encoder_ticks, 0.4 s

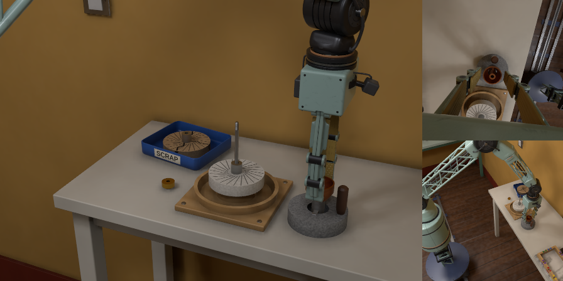R joints 22 47 98 0 35 -113, 782 -309 99, 0 0 -100, -100 0 0, 72. Torso joints 222. Camera -193 -515 661, 82 37 -44, 41 -91 -1
2302,2586,3162,2049,2445,767,72,222

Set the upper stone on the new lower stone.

2302,2586,3162,2049,2444,767,38,222
